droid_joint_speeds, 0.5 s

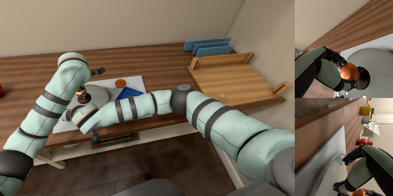R joints 70 16 -75 92 31 -69 30, 508 123 30, 68 -14 -72, 22 98 1, 52, tips 4 8 103, 13 74 105, 3 71 105. L joints 56 14 -30 90 55 -140 120, 573 93 86, 0 0 -100, -87 -50 0, 38, tips 12 -13 105, 18 -63 105, 3 -63 105. Torso joints 227. Base. Camera 140 -27 524, 57 -23 -79, -32 -94 5

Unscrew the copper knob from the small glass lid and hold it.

[0.00, 0.00, 0.00, 0.01, 0.00, -0.01, 0.00, 0.36, 0.000, 0.000, 0.000, 0.000, 0.000, 0.000, 0.000, 0.000, 0.000, -0.04, 0.36, 0.05, 0.30, 0.24, 0.30, -0.58, 0.71, 0.000, 0.000, 0.000, 0.000, 0.000, 0.000, 0.000, 0.000, 0.000, 0.000, 0.000, 0.000, 0.000]
